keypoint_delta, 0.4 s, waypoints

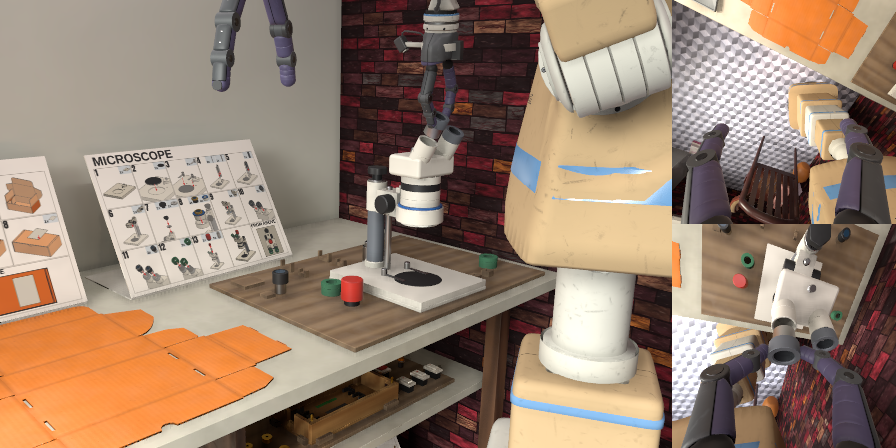R 184 95 1191, 4 99 14, 58 -13 80, 31, tips 0 -24 146, 0 24 146. L -78 14 681, 0 100 0, 34 0 94, 126, tips 0 75 146, 0 -74 147. Base. Camera 452, 0 24 97, 100 -1 0

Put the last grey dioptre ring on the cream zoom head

R500502502507497510490502487t500517494i500475491 L501500500 B500500500
